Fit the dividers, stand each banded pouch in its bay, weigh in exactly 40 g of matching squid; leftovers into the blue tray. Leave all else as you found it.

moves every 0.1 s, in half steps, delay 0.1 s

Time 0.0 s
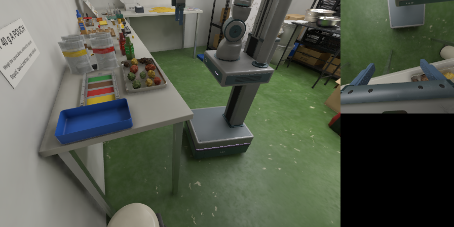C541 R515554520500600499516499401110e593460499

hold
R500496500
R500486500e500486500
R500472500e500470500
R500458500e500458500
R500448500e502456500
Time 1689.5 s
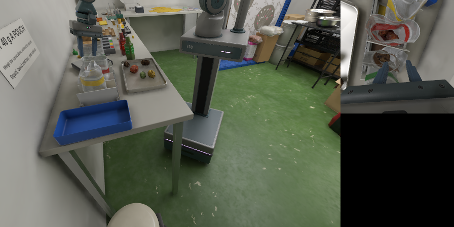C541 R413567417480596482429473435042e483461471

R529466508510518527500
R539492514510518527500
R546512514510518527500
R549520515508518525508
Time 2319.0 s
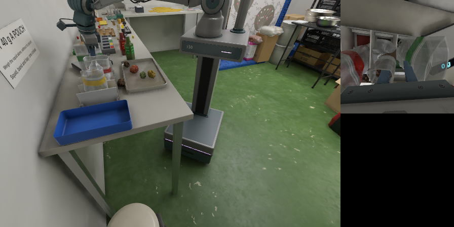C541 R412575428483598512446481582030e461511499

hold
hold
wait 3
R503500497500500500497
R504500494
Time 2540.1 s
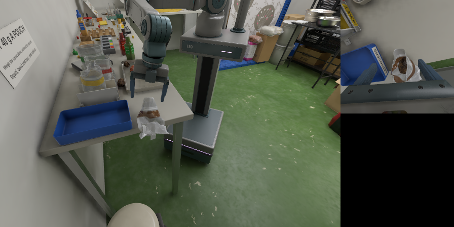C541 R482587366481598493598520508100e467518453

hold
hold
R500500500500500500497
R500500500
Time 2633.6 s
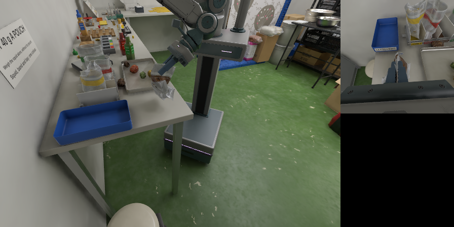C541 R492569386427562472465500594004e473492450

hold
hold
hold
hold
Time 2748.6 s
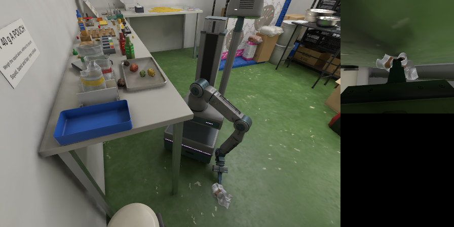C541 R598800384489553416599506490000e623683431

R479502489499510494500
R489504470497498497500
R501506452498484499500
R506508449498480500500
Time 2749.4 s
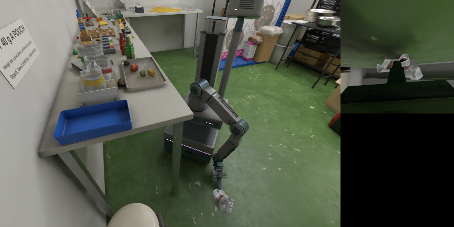C541 R596802373496552414600503497000e616685424

hold
hold
hold
hold
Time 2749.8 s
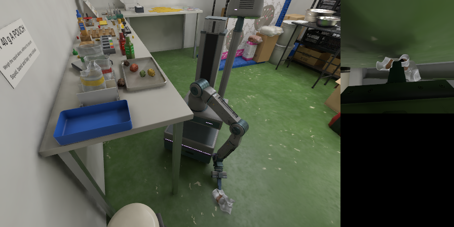C541 R596802373496552414600503497000e616685424

hold
hold
hold
hold
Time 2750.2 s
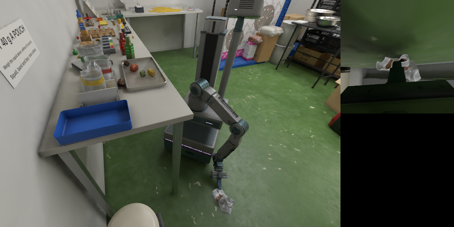C541 R596802373496552414600503497000e616685424

hold
hold
hold
hold
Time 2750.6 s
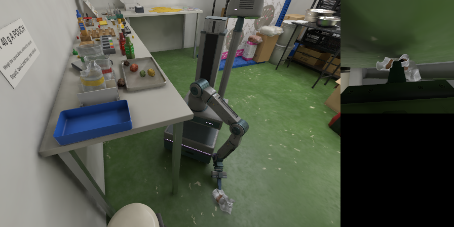C541 R596802373496552414600503497000e616685424

hold
hold
hold
hold
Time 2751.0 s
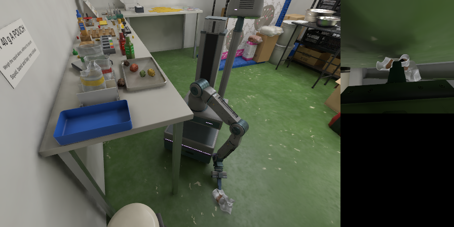C541 R596802373496552414600503497000e616685424

hold
hold
hold
hold
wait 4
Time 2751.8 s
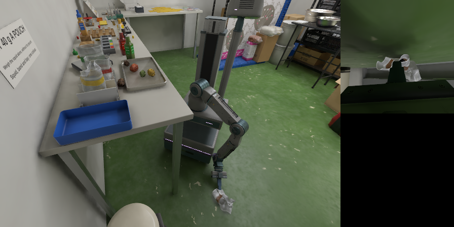C541 R596802373496552414600503497000e616685424

hold
hold
hold
hold
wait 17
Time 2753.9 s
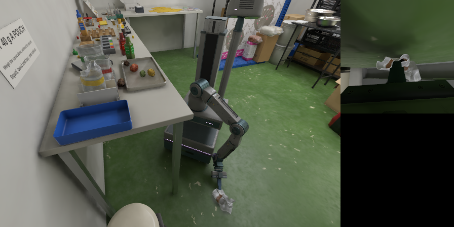C541 R596802373496552414600503497000e616685424

hold
hold
hold
hold
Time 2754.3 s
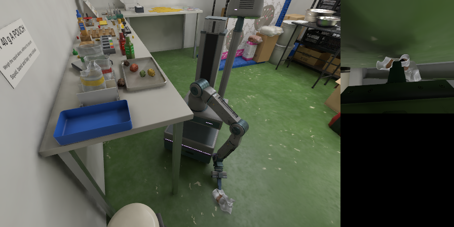C541 R596802373496552414600503497000e616685424

hold
hold
hold
hold
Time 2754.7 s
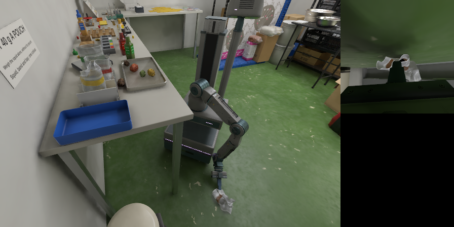C541 R596802373496552414600503497000e616685424

hold
hold
hold
hold
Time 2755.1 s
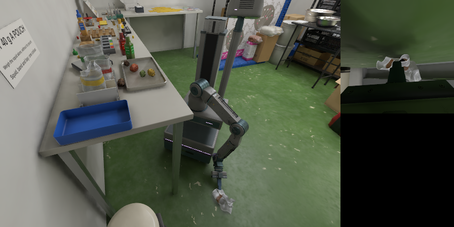C541 R596802373496552414600503497000e616685424

hold
hold
hold
hold
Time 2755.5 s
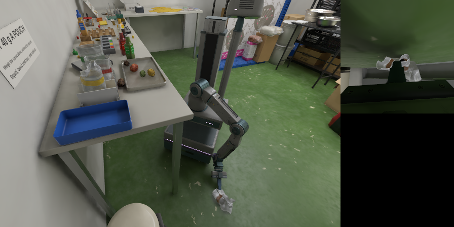C541 R596802373496552414600503497000e616685424

hold
hold
hold
hold
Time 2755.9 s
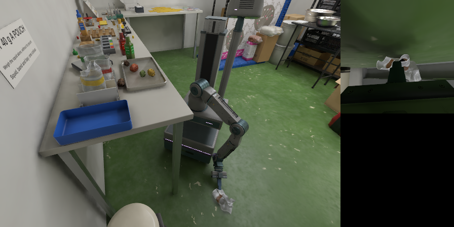C541 R596802373496552414600503497000e616685424

hold
hold
hold
hold
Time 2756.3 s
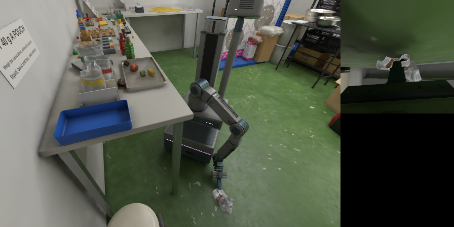C541 R596802373496552414600503497000e616685424

hold
hold
hold
hold
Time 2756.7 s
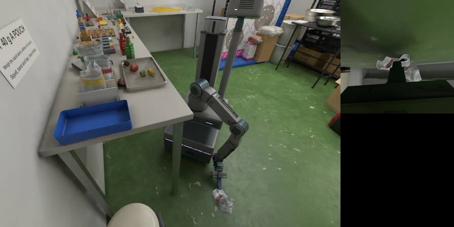C541 R596802373496552414600503497000e616685424

hold
hold
hold
hold
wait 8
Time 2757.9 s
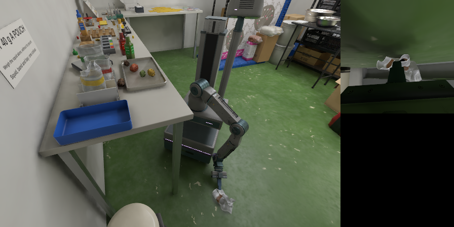C541 R596802373496552414600503497000e616685424

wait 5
R503490503512506499510
R503478505524512498500
R503458503530510497500
R500448498528504497500
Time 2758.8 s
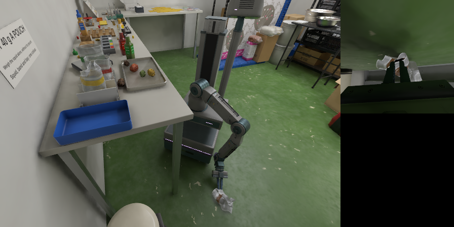C541 R597800374493558419600502494010e616679421

R497446486518494500500
R496456474509482502540
R494478466499474504540
R495496462489470507540
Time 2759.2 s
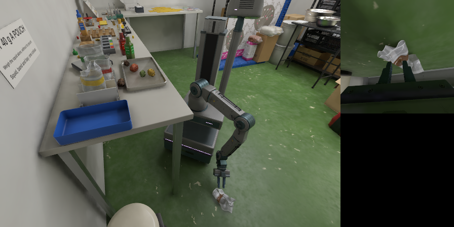C541 R596790372496569428600503497040e614663415

R495508462485468506540
R496510466484470504531
R497506478490482502500
R500506492
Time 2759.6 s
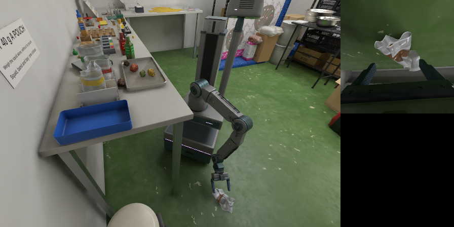C541 R595790364510563423598507518110e611668414

R501522496
R501546496
R501556494e490556511
R503550495
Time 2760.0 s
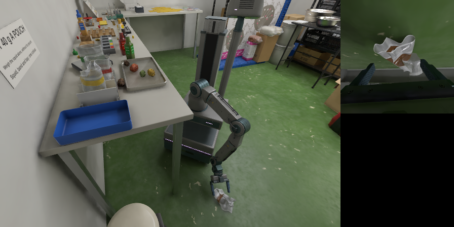C541 R595795362511562422597508521110e610674414

R501530498
R500512500
hold
hold
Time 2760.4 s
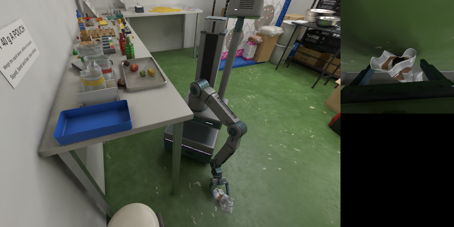C541 R595802362511562422598508521110e609681416

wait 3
R498496499497498497460
R496494499494496493460
R494496499494498493460
R498498500497498497490
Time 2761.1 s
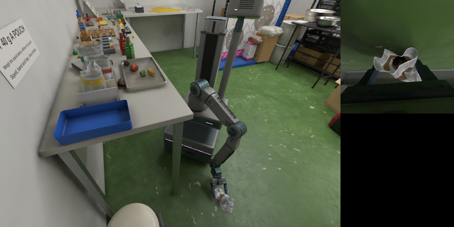C541 R595801361514560421597506522072e608681415

R500500500500500500490
R500500500500500500490
R500500500500500500490
hold
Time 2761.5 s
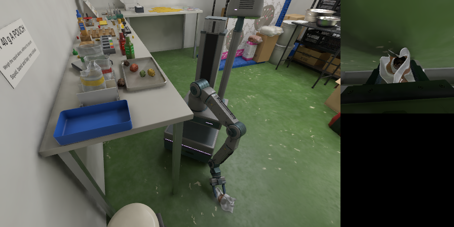C541 R595801361515559421597505522062e607682415

hold
R500500500500500500490
R500500500500500500490
R500500500500500500490
